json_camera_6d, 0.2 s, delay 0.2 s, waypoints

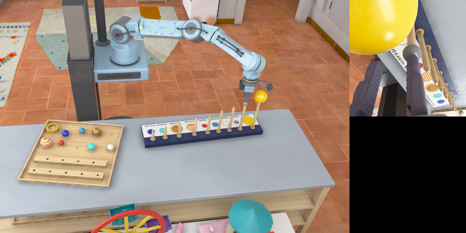R 335 -84 1640, -3 77 64, -4 64 -77, 32. Camera 1199, 5 -76 -65
{"arm": {"position": [0.335, -0.084, 1.640], "rotation": [0.999, 0.052, -0.014, -0.044, 0.640, -0.767], "gripper": 0.032}}

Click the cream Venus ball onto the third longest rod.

{"arm": {"position": [0.335, -0.087, 1.637], "rotation": [0.999, 0.040, -0.027, -0.046, 0.648, -0.761], "gripper": 0.032}}
